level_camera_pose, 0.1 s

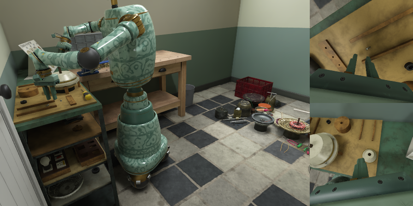R -692 249 1360, -34 82 -46, -81 0 59, 0. L -563 368 925, 0 100 0, -99 0 12, 26. Base. Camera 1237, -2 42 91, 100 5 0
R327562590466582454419500559000 L359592481500600500401500512026 B500500500

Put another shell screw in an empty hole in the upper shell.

L361592483501600500407501536026
